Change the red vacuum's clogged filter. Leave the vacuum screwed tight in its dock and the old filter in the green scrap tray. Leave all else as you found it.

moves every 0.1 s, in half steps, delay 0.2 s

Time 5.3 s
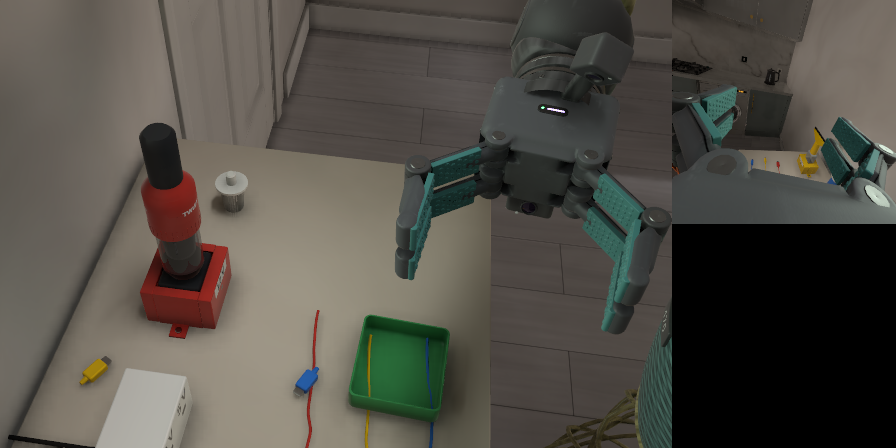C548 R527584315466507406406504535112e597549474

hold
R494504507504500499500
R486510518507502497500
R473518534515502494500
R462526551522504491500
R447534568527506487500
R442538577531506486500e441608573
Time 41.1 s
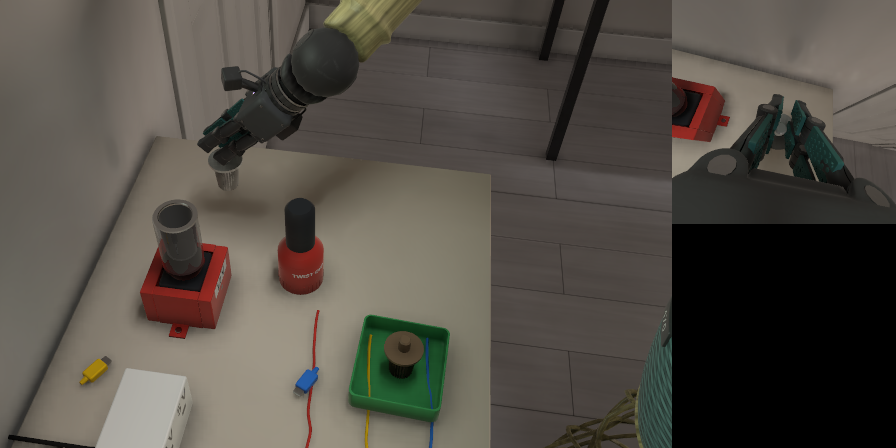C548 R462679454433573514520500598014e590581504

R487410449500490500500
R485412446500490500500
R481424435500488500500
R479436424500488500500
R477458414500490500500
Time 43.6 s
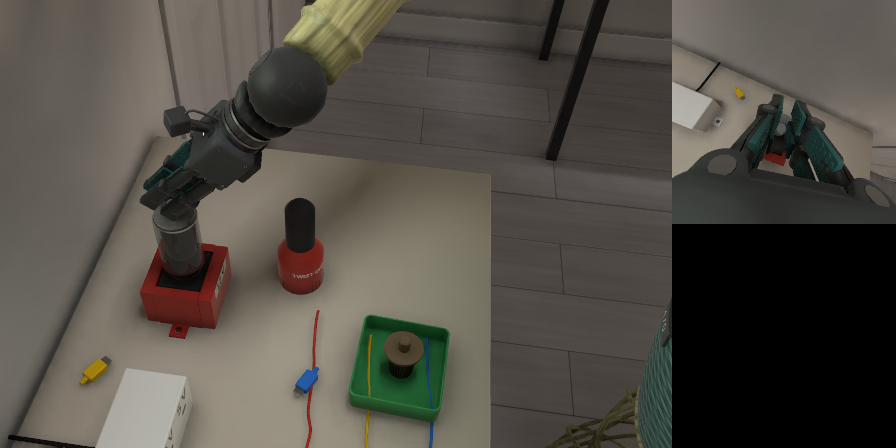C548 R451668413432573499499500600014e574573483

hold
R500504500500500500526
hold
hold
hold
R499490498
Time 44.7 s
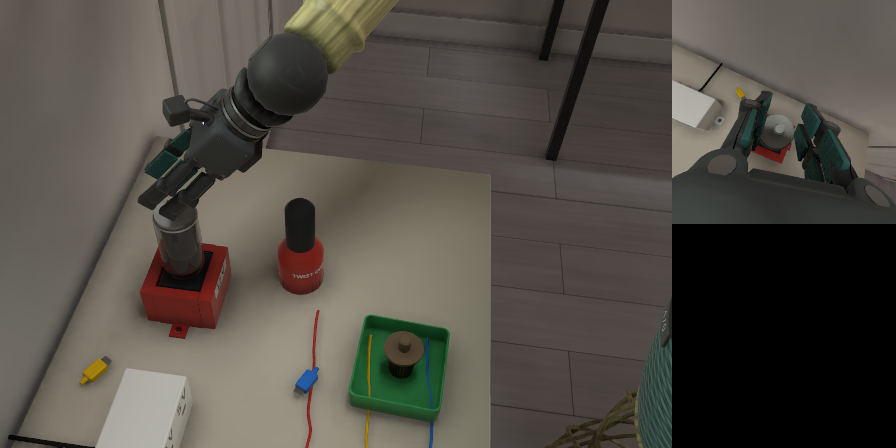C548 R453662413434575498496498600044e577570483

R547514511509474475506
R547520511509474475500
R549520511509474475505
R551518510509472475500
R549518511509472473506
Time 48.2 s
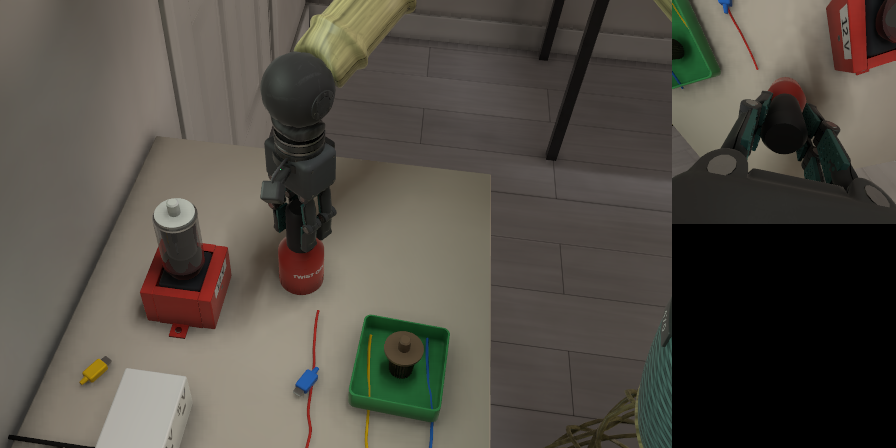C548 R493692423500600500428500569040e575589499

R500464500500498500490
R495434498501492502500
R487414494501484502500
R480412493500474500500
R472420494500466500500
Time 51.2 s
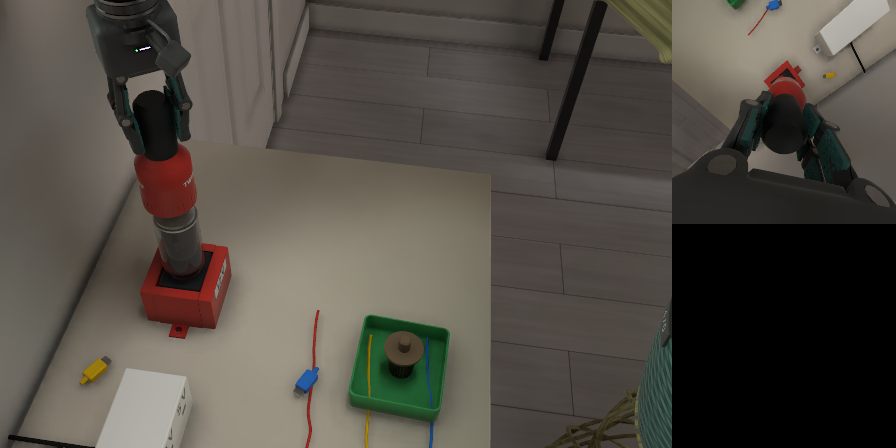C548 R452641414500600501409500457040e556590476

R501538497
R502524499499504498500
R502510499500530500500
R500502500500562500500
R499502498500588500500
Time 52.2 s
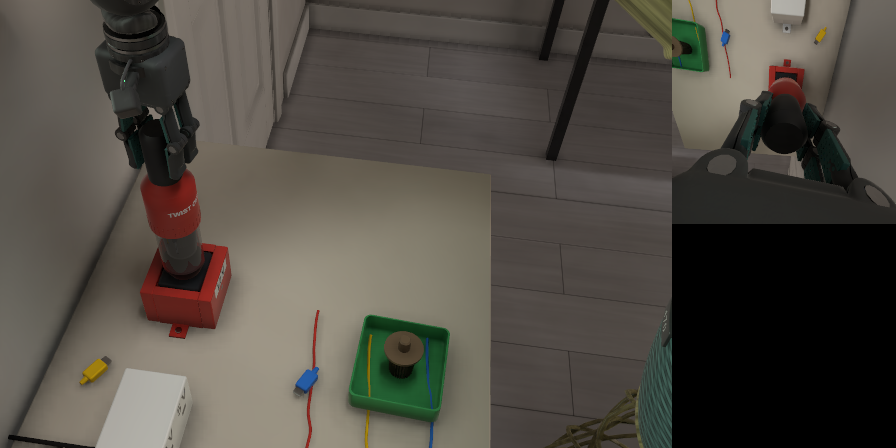C548 R452650414500600499415501553040e557585473

R499504498504608499500
R500504500504608499500
R500504500504608499500
R500504500504610499500e509458458
R500504500506610498500
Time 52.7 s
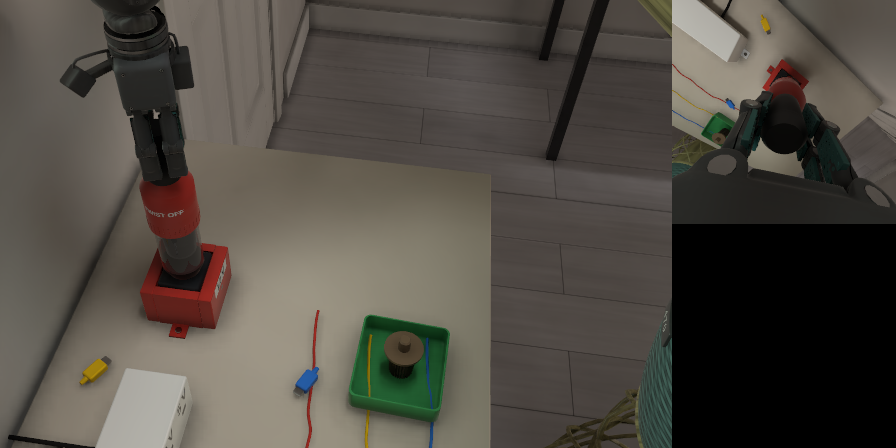C548 R452650413500600498500502600040e560576467

R499504503506608498500
R499504503505608496500
R500504504505608496500
R501506502505608496500e506464438
R503506501507608495500
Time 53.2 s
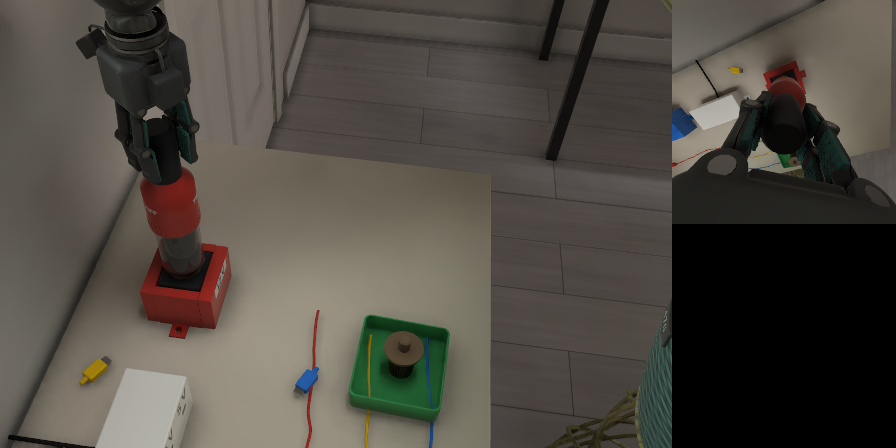C548 R452650413499600498585502553040e563566457

R503506501506608493500
R501506502503608492500
R501506502502608493500
R502506499502606493500
R502506499500590494500e495496470
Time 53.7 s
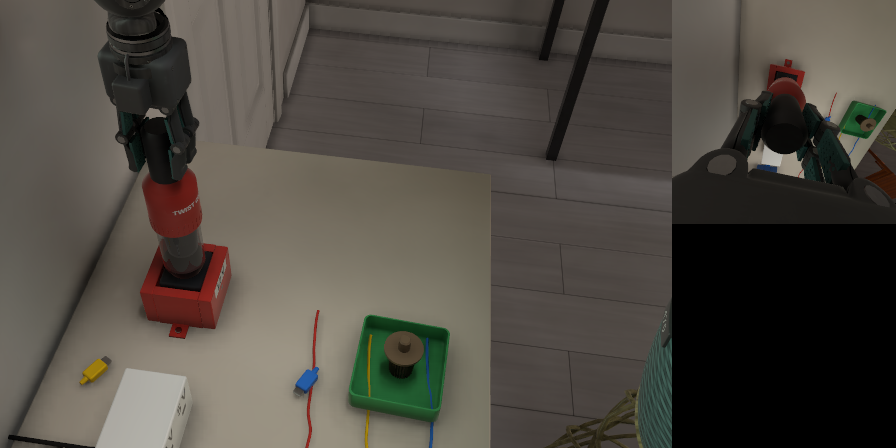C548 R452650414498600500590502457040e565558441

R502506499500570496500e493508509
R502506499499540496500
Re495508515
hold
hold
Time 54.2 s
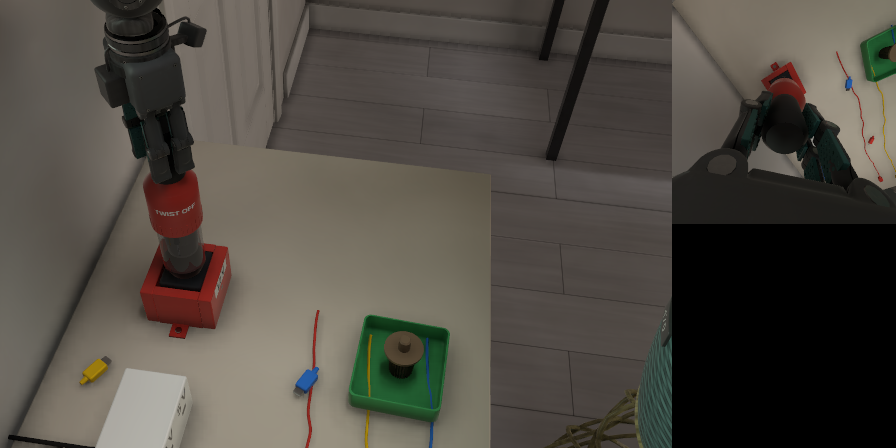C548 R452650414499600500556501417040e565557438

R504506499499498496513
hold
hold
hold
R499500498500494500500
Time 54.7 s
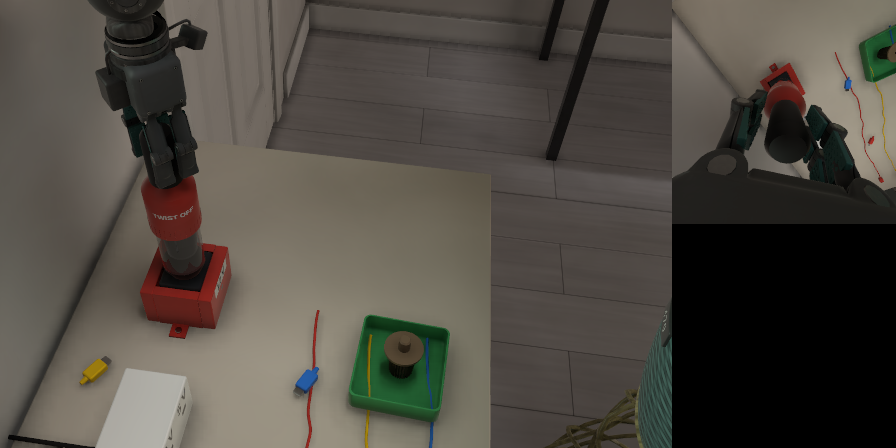C548 R452651414500600500556500417054e565557439

R499500498500470500500e495520547
R500500500498440501500
R500500504498416501500e491544585
R500498500498402501500
R500498500498398501500
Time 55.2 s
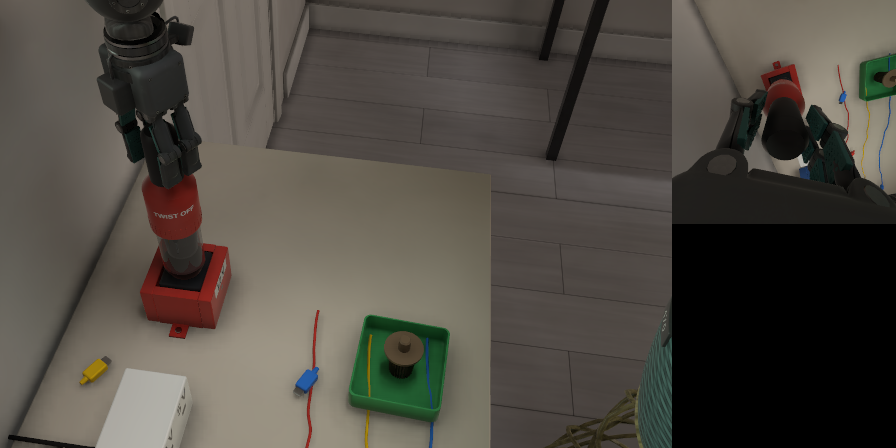C548 R452651414500600500584500445054e563563451

R500500500498396501500
R500500500498396501500
R500500500498396501500
R500500500498396501500
R502500499498396501500
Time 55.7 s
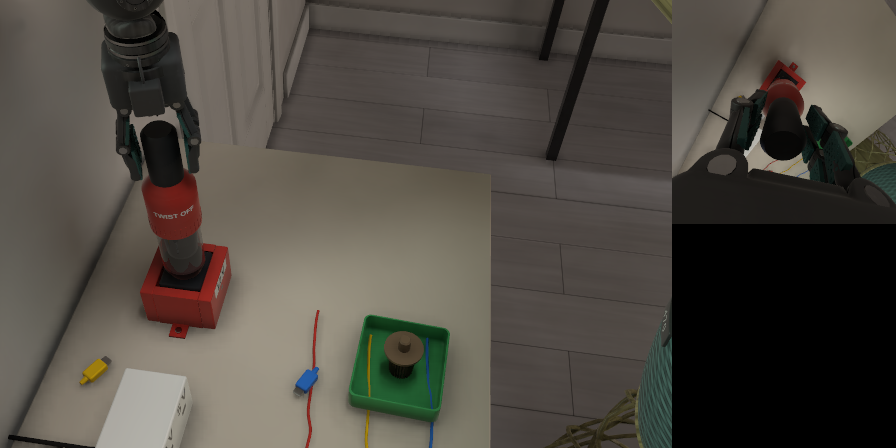C548 R452651414500600500593500538053e560574464

R500500500500396500500
R500500500500396500500
R500500500498402501500
R500500500498406501500e495520515
R500500500498406501500
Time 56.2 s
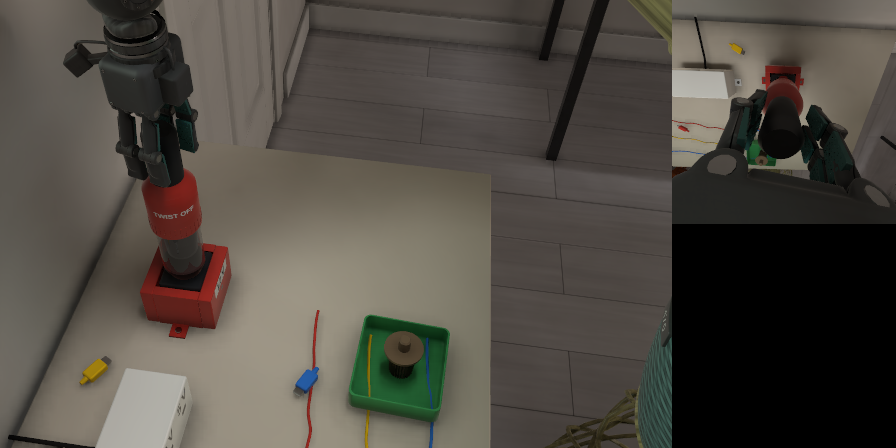C548 R452651414500600500523500597053e558583472

R501500497498400501500
R500502500500396500500
R501500502500396500500
R499500498498396501500
R499500498498396501500
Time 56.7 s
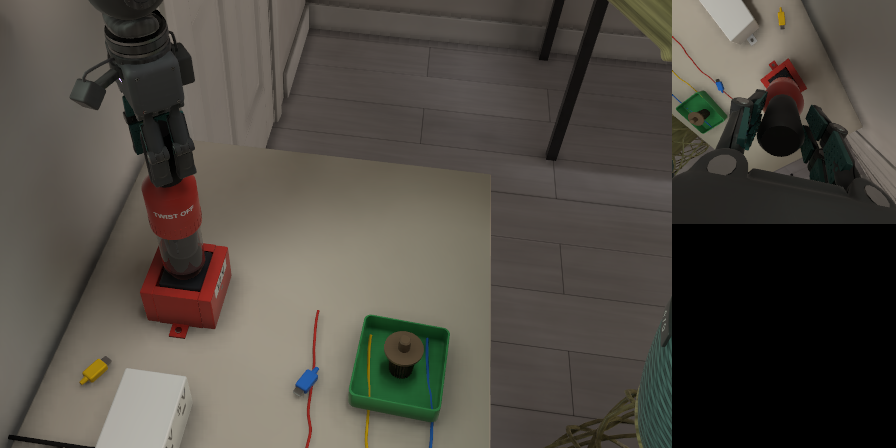C548 R452651414500600500435500576053e556590476

R500500500500396500500
R500500500500396500500
R500500500500396500500
R500500500500396500500
R500500500497396499500
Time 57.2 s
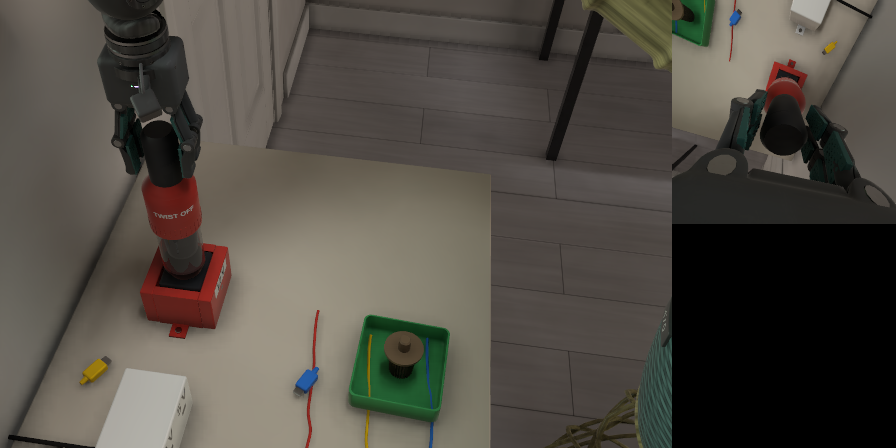C548 R452651414500600500400500499053e554597479

R500500500497396499500
R500500500500396500500
R502500499501396502500
R501500497498408501500
R499500498500426500500
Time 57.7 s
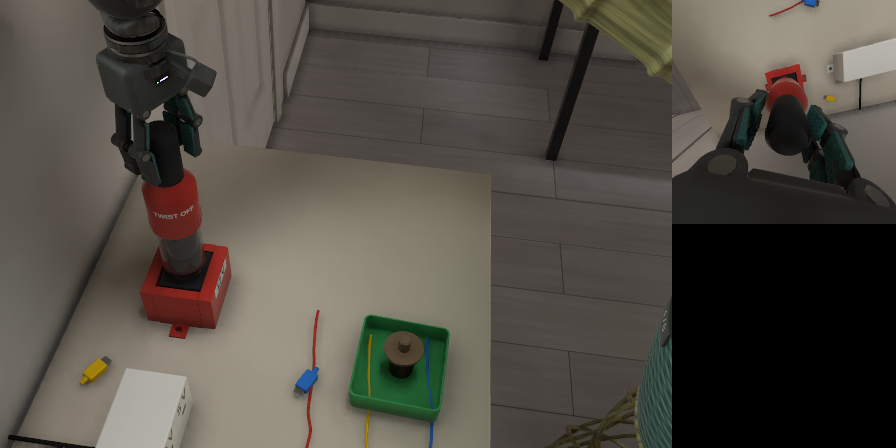C548 R452651414500600500452500412053e552605482

R499498498500454500500
R501500497500480500500
hold
hold
R500500500500502500460
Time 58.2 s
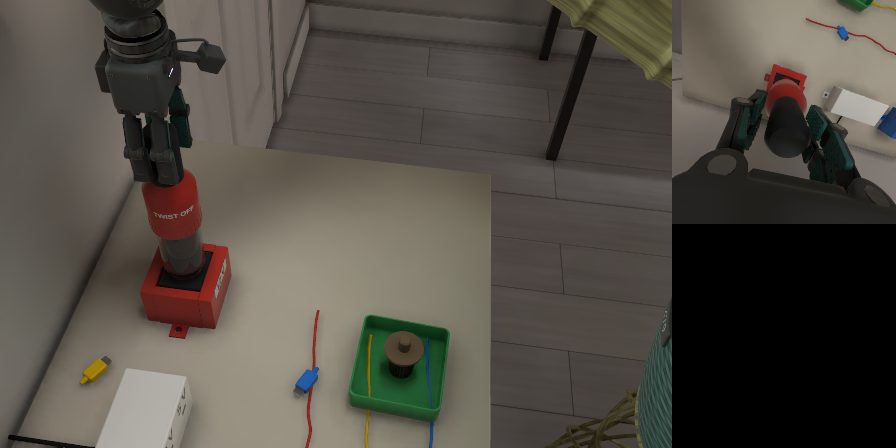C548 R452651414500600500488500401053e551607483

R500500500500502500460
R500500500500500500460
R500500500500500500490
R500500500500500500490
R500500500500522500490
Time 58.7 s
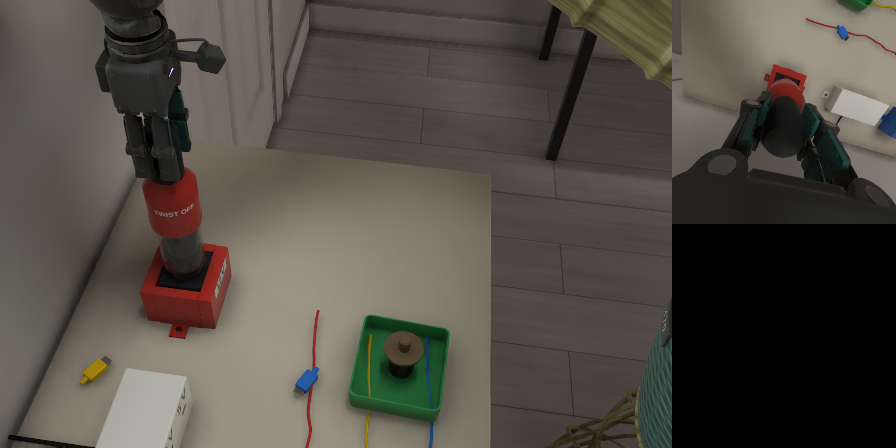C548 R452651414500600500488500401040e551607483

R500500500502554499500
R499500498502582499500e511452485
R502500499502596499500e517440483
R502500499502604499500
R500500500502606499500
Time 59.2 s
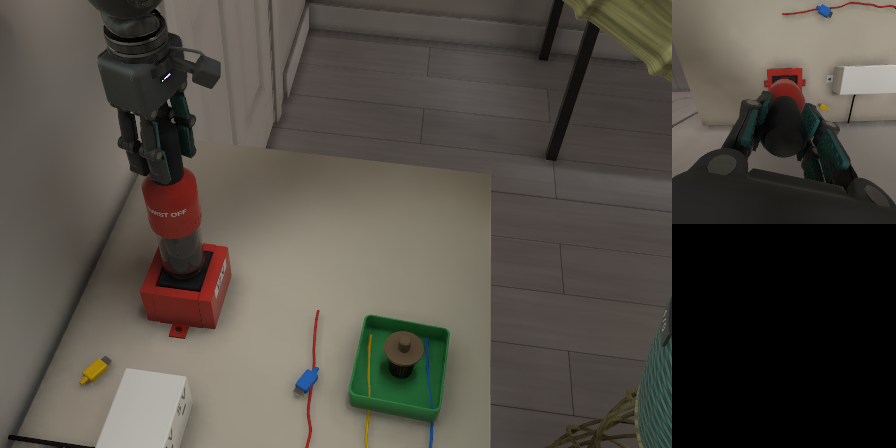C548 R452651414500600500438500421040e553599481

R499500503502606499500
R500500500504606499500
R502500499504606499500
R500500500502604499500
R501500502502606499500
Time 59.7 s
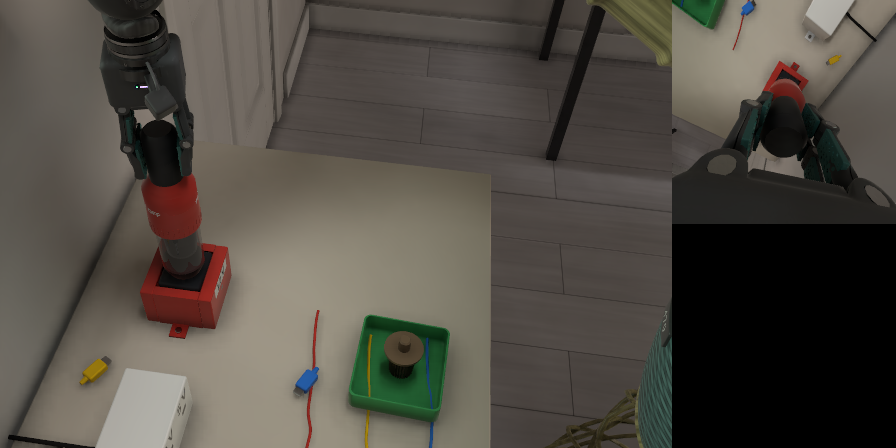C548 R452651413500600499400500508040e555592477

R500502500504608499500
R502502499504608499500e509460473
R500502500504600499500
R500502500502596499500e506478483
R500502500504600499500
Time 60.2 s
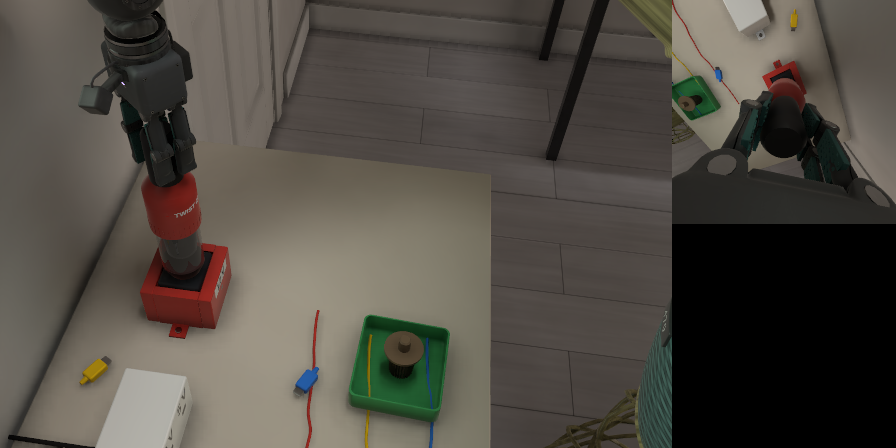C548 R452651414500600499451501587040e558583472

R500502500504606499500
R500502500504610499500
R502502499506610498500
R501502502506610498500
R501502502506610498500
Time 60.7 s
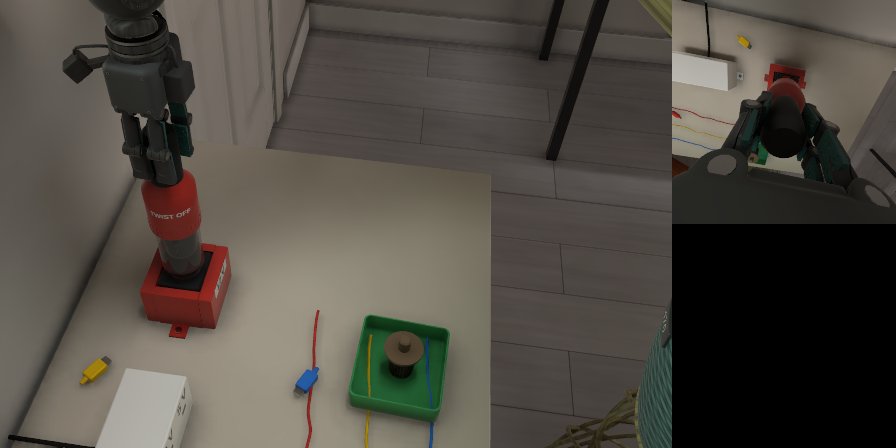C548 R452651413499600498545502589040e560575466

R501502502505612496500
R500502500505610496500
R500502500505610496500
R502502499504612494500
R503502501502612495500e502466435
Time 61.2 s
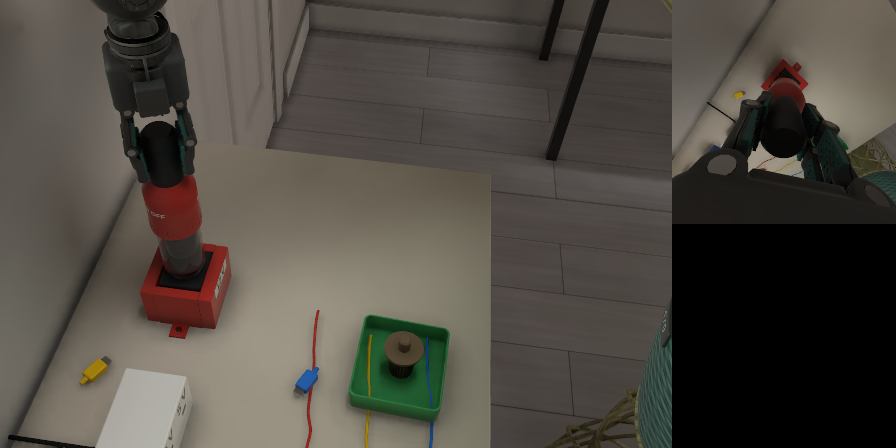C548 R452651414498600499600502507040e563566455

R503502501502608495500
R502502499502588495500e496490467
R501502497500564496500e493508503
R500502500499540498500
hold
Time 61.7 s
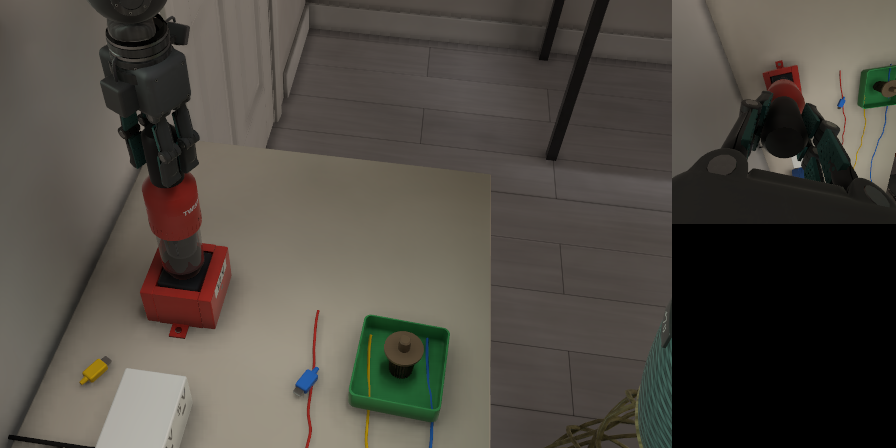C548 R452651414499600501574501433040e564561446

Re499502503
hold
R502502499499506498500
R502502499
R502502499499506498526
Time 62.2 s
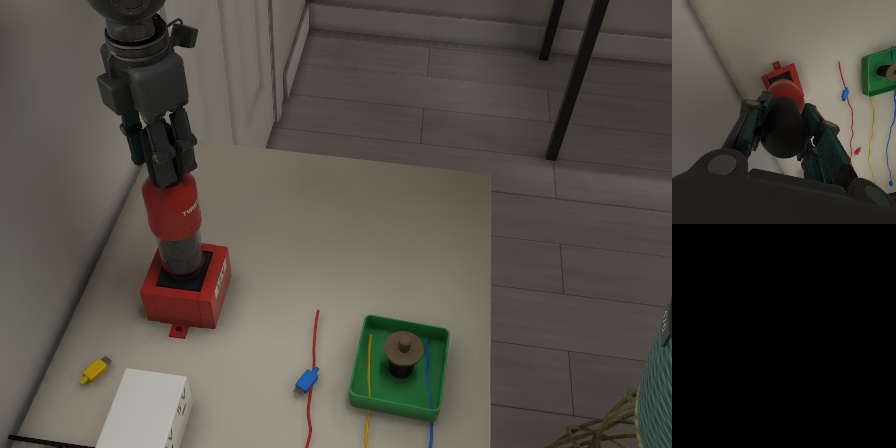C548 R452651414499600500569501427040e564561447

hold
hold
hold
R499498498500502500504
R500486500
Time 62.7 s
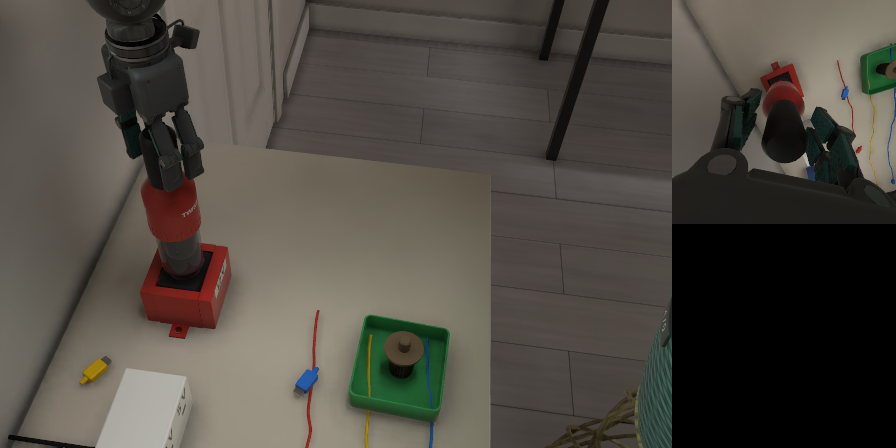C548 R452652414500600500567500426066e563561447

R500470500500500500508
R501448497
R502432499501498502509
R511424500503494507500
R526426501503488514505
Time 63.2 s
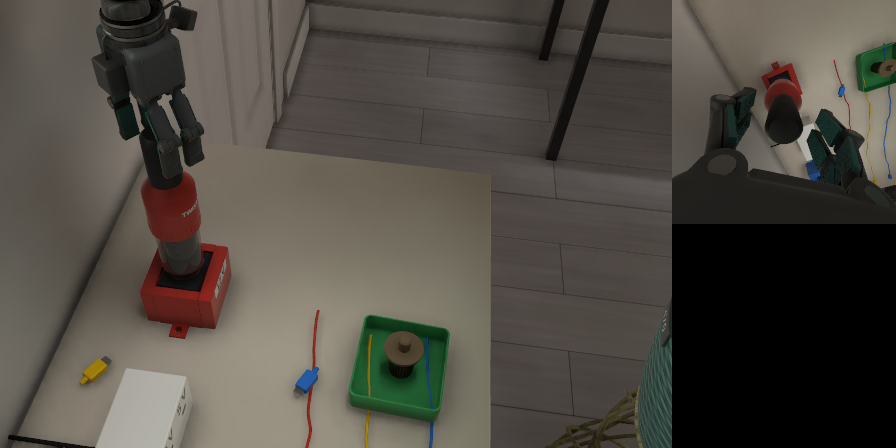C548 R452641414499600500567500426088e566559446

R540444499505482519500
R547466499507478523505
R547484499507478523500
R545486499506478526504
R547486499506476526500
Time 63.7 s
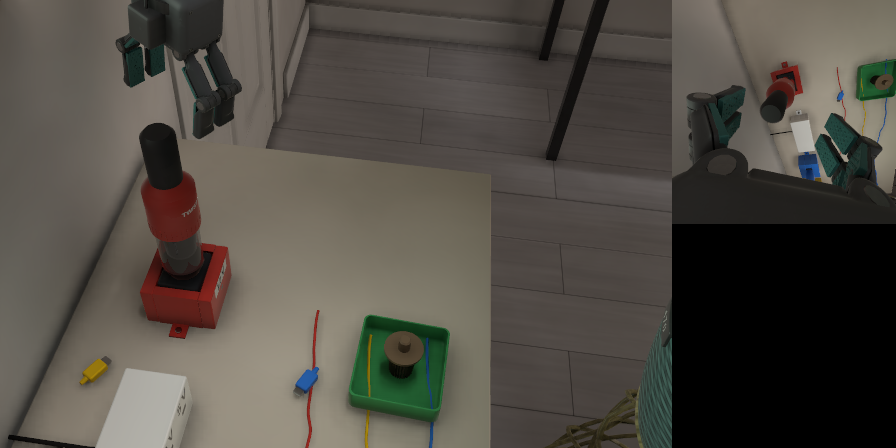C548 R462629414481598504577517438098e584546451

R549486498506476526505
R547486499505478524500
R547486499507478523500
R542488498506480521503
R537490496505482519504
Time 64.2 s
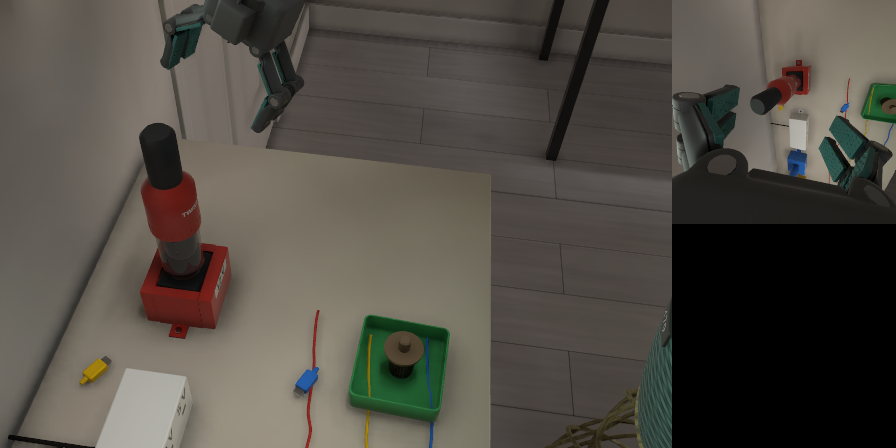C548 R475625414458591503581539457108e605537458

R525492499503488514500
R517496500501492508500
hold
R502500499
R499500498500500500500
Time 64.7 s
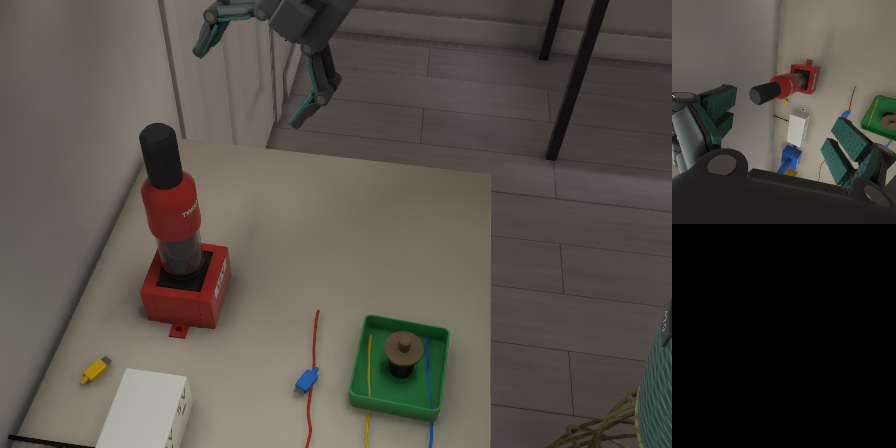C548 R481624414448585500580549467112e615535461

hold
hold
hold
hold
hold
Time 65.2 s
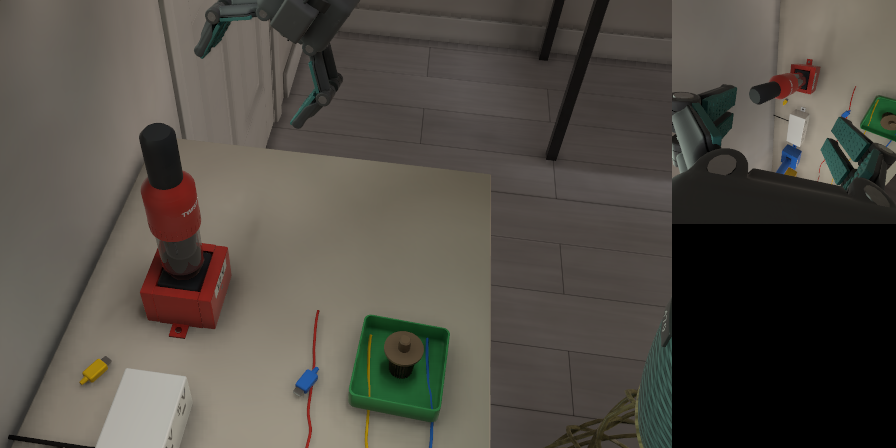C548 R481624414448585500580549467112e615535460

hold
hold
hold
hold
hold
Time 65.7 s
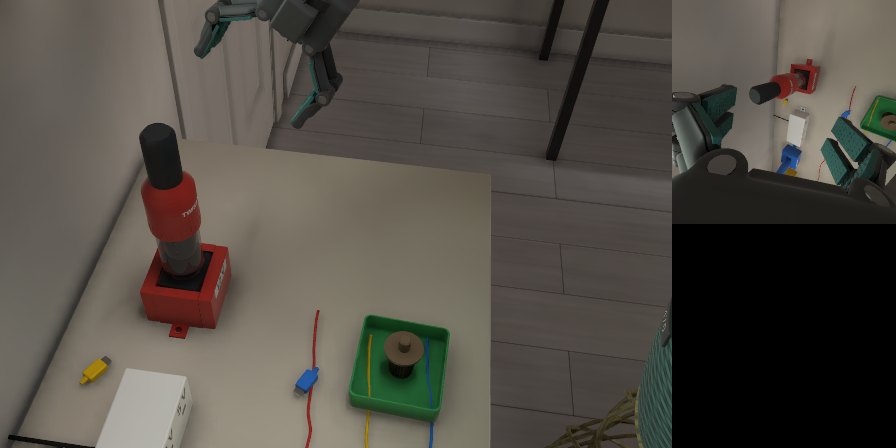C548 R481624414448585500580549467112e615535460

done
